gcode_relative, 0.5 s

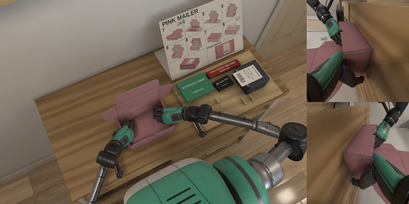R 488 -206 823, 74 -1 -68, 2 100 0, 40, tips 15 19 124, 21 74 125, 4 74 125, -13 74 121, -27 76 109. L 492 -1 824, 74 0 -68, 0 100 0, 39, tips 14 -20 124, 21 -74 125, 4 -74 125, -12 -74 122, -27 -77 109. Base. Camera 38 93 2004, 39 -21 -90, -46 -89 1

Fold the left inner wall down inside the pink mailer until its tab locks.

T1 G91 G1 X-29.0 Y-1.9 Z49.8
T2 G91 G1 X-28.6 Y2.3 Z48.2 A0.0 B0.0 C0.0 S39.6
